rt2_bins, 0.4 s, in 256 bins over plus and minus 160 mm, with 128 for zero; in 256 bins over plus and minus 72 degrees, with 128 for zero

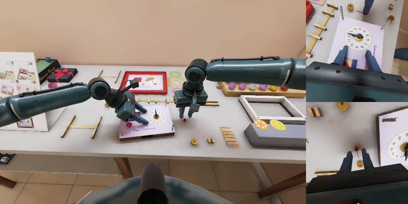R 470 -137 37, 1 -1 -100, -11 99 -1, 27. L 456 35 44, 8 -65 -76, -99 -12 0, 50. Base. Head 0 44. Camera 110 0 458, 72 0 -69, 0 -100 0

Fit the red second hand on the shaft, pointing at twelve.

0 127 127 110 128 129 126 213 128 128 128 128 128 128 139 128 128 128 128 128
